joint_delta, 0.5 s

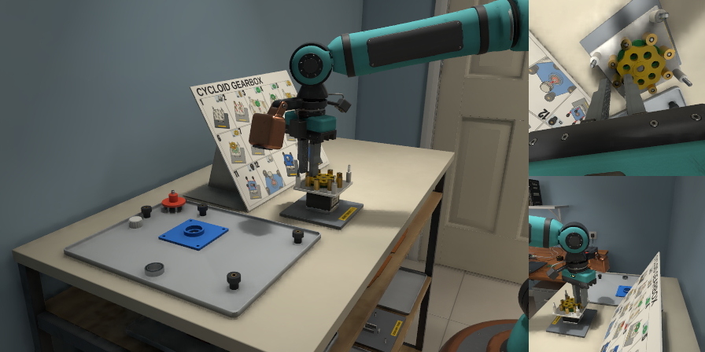R joints -33 -2 104 0 78 -47, 539 312 95, 0 0 -100, -99 17 0, 20. Base. Camera -6 1088 399, 62 -72 -32, -76 -65 0

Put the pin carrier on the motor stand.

R500499489500512500495
